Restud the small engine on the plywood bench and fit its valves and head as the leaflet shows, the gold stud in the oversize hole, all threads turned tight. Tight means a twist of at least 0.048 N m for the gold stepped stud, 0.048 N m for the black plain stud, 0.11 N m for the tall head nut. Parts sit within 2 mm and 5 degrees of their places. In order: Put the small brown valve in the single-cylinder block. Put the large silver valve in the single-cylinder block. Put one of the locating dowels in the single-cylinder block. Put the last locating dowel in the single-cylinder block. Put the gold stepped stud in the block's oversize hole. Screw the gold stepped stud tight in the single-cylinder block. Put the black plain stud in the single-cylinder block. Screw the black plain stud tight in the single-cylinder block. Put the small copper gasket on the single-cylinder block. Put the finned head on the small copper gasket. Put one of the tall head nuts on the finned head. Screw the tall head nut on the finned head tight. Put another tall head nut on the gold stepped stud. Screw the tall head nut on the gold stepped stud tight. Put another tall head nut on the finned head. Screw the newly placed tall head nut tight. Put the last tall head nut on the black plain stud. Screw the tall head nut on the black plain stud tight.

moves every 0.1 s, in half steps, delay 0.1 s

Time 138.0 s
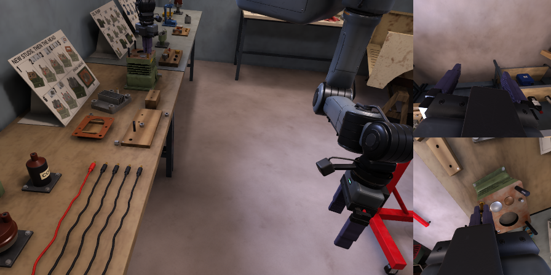C534 R440622600500600500416500554008e478487603 L583624352489599494474491404093e602592442

R498500499500610500500e526520517
R498500499500610500500
R498500499500612500500
R498500499500612500500
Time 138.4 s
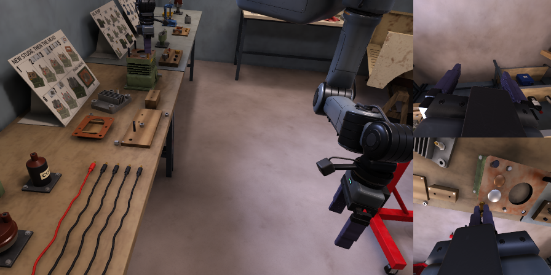C534 R440622600500600500486500599008e483491607 L583624352489599493474491404093e602592442

R498500499500610500500e529526516
R498500499500610500500
R498500499499604502510
R498500499499564502508
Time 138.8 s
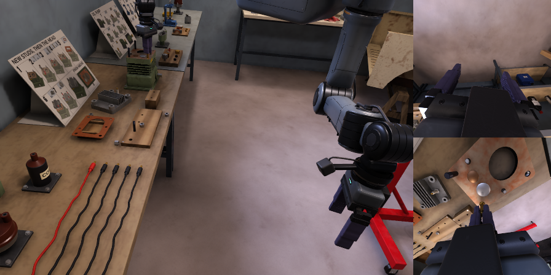C534 R440622600500600500565500576008e489497610 L583624352489599494474491404093e602592442

hold
R498500499500502500500
R500500500
hold
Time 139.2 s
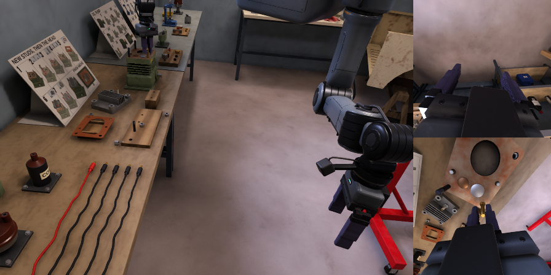C534 R440622600500600500578500562016e489497610 L582624352489599494474491404093e602592442

R502500501500492500500
R500500500500454500500
R500500500500412500500
R500500500500394500500
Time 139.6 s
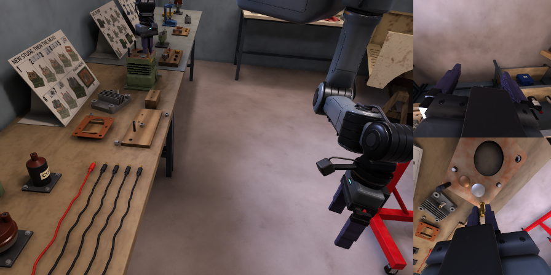C534 R440622600500600500560500580016e487494609 L583624352489599494474491404093e602592442

R500500500500392500500e478480488
R500500500500392500500
R500498500500392500500
R498498499500392500500
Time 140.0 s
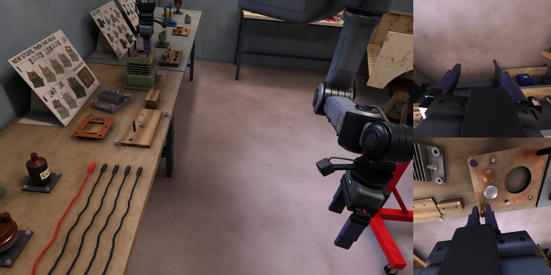C534 R440622600500600500481500598016e482489606 L583624352489599493474491404093e602592442

R500500500500392500500
R500500500500394500500e482490489
R500500500500394500500
R500500500500392500500
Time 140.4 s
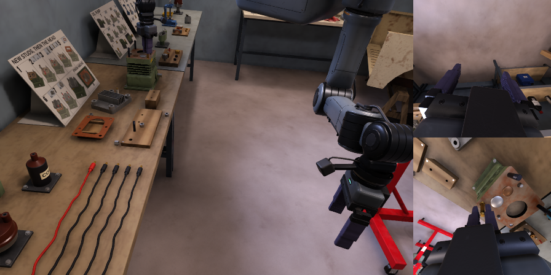C534 R440622600500600500415500552016e477486603 L583624352489599494474491404093e602592442

R500500500500392500500
R500500500500392500500
R500500500500392500500
R500500500500392500500e485492488
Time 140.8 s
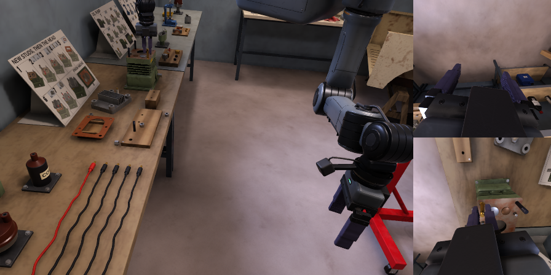C534 R440622600500600500404500471016e471483599 L583624352489599494474491404093e602592442

R500500500500392500500
R500500500500392500500
R500500500500392500500
R500500500500392500500
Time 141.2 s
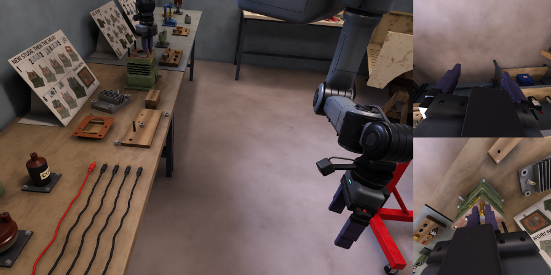C534 R440622600500600500458501409016e467481595 L583624352489599494474491404093e602592442

R500500500500400500484e490496491
R500500500500440500500
R500500500500480500500
R500500500
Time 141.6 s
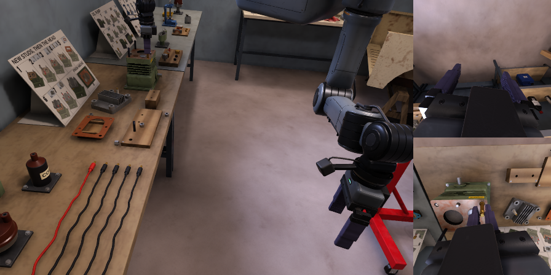C534 R440622600500600501515501401009e466481594 L583624352489599493474491404093e602592442

hold
hold
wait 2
R500500500500546500500
R500500500500592500500
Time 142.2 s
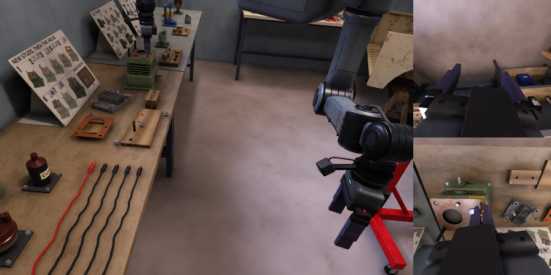C534 R440622600500600501510501400008e466481594 L583624352489599493474491404093e602592442

R500500500500606500500
R500500500500606500500
R500500500500606500500
R500500500500606500500e522510518
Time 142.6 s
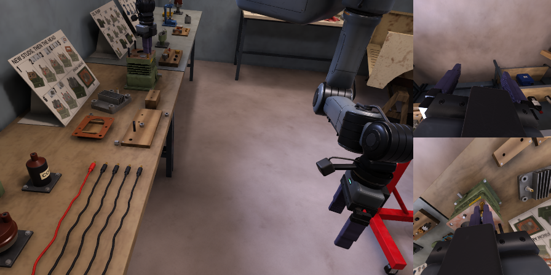C534 R440622600500600500434501425008e470482597 L583624352489599494474491404093e602592442

R500500500500606500500
R500500500500606500500
R500500500500606500500
R500500500500606500500
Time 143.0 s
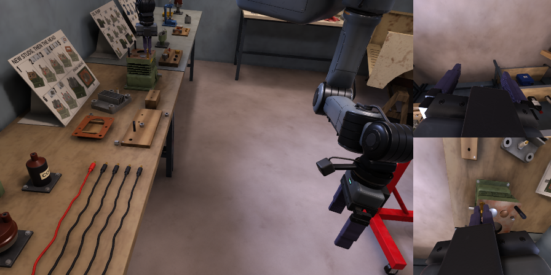C534 R440622600500600500400500497008e474485601 L583624352489599493474491404093e602592442

R500500500500606500500e524516517
R500500500500606500500
R500500500500606500500
R498500499500606500500
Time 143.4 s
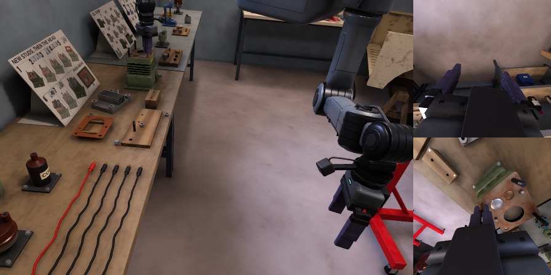C534 R440622600500600500430500571008e479488604 L583624352489599494474491404093e602592442

R498500499500606500500e526520517
R498500499500606500500
R498500499500606500500
R500500500500604500500
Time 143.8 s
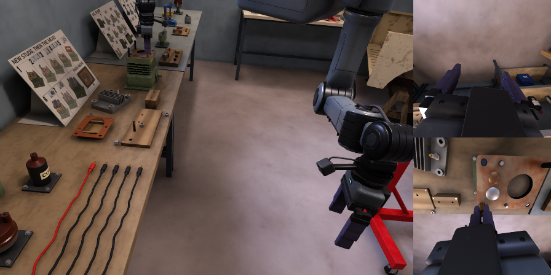C534 R440622600500600500505500600008e484492607 L583624352489599493474491404093e602592442

R500500500500604500500
R498500499500598500510
R498500499500562500508
hold
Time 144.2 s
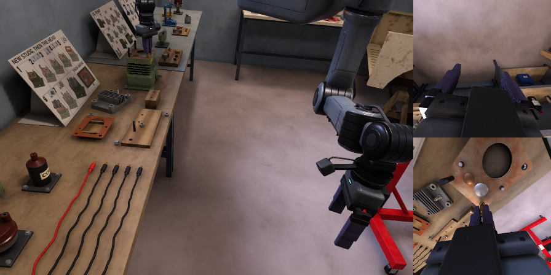C534 R440622600500600500571500570008e488496609 L583624352489599494474491404093e602592442

hold
hold
R500500500
R502500501500492500500e504502501
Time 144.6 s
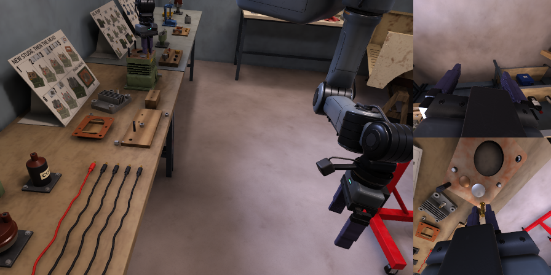C534 R440622600500600500574500568016e488496609 L583624352489599493474491404093e602592442

R502500501500454500500e495492497
R500500500500412500500
R498500499500396500500
R501500498500392500500
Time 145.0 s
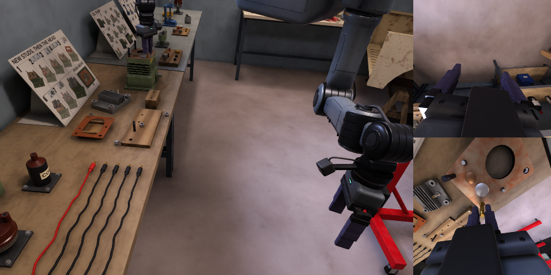C534 R440622600500600500536500593016e485493608 L583624352489599493474491404093e602592442

R502500499500392500500e480482489
R500500500500392500500
R499500502500392500500
R500500500500392500500
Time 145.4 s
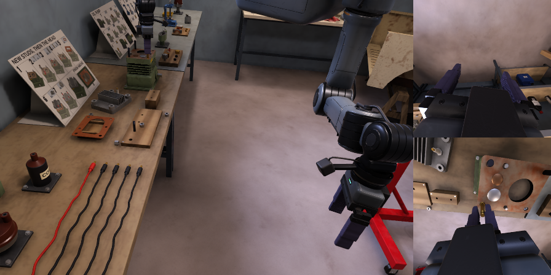C534 R440622600500600500455500589016e480488604 L583624352489599493474491404093e602592442

R500500500500392500500e479484486
R500500500500392500500
R500500500500394500500
R500500500500392500500e483490487
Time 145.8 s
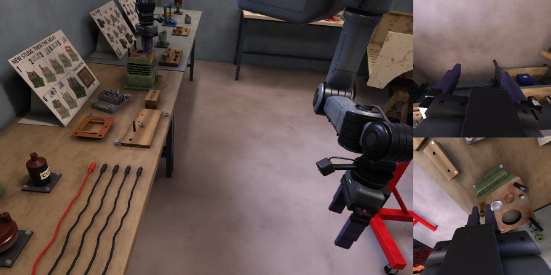C534 R440622600500600500404500526016e474485601 L583624352489599494474491404093e602592442

R500500500500392500500
R500500500500392500500
R500500500500392500500
R500500500500392500500
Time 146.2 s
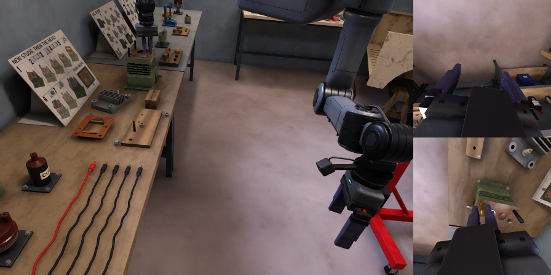C534 R440622600500600500416500446016e470483598 L583624352489599494474491404093e602592442

R500500500500392500500e487492488
R500500500500392500500
R500500500500392500500
R500500500500400500484
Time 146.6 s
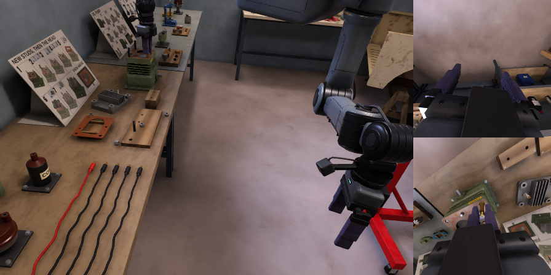C534 R440622600500600501484501401016e466481594 L583624352489599494474491404093e602592442

R500500500500440500500
R500500500500480500500
hold
hold
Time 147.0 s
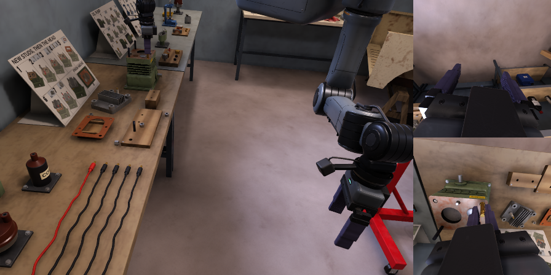C534 R440622600500600501522501402009e465481593 L583624352489599493474491404093e602592442

hold
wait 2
R500500500500548500500
R500500500500596500500e520506518
R500500500500610500500
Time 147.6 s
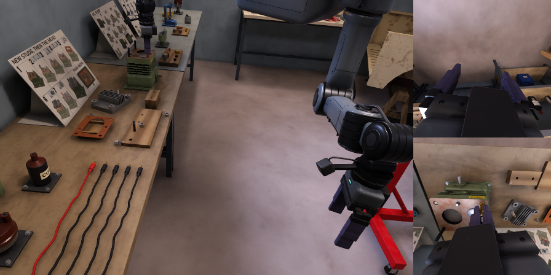C534 R440622600500600501496501400008e467481595 L583624352489599493474491404093e602592442

R500500500500610500500
R500500500500610500500
R500500500500610500500
R500500500500610500500e524510519
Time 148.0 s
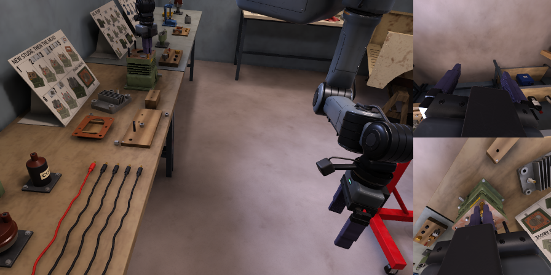C534 R440622600501600500422500437008e470483598 L583624352489599494474491404093e602592442

R500500500500610500500
R500500500500610500500
R500500500500610500500
R500500500500612500500
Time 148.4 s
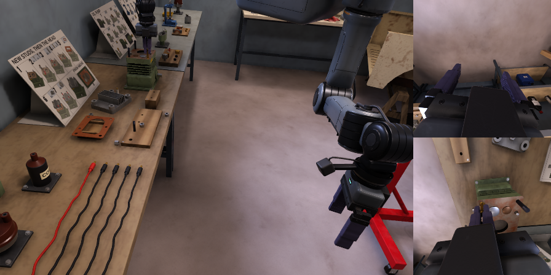C534 R440622600500600500402500518008e475486602 L583624352489599493474491404093e602592442

R500500500500612500500e526516517
R500500500500610500500
R498500499500610500500
R498500499500610500500
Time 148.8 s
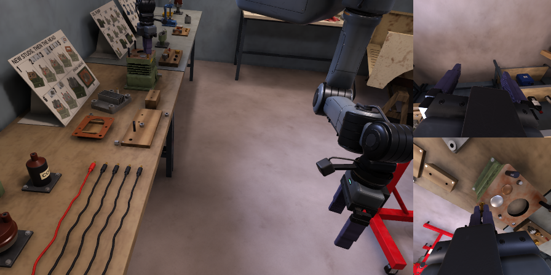C534 R440622600500600500450500586008e480489605 L583624352489599494474491404093e602592442

R498500499500610500500e525520515
R498500499500612500500
R498500499500610500500
R500500500500610500500e527524514
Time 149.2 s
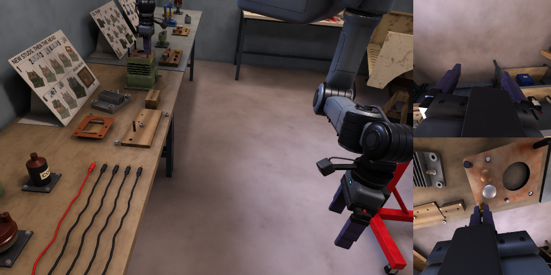C534 R440622600500600500533500595008e486494608 L583624352489599494474491404093e602592442

R500500500500604500510
R500500500500564500508
hold
hold
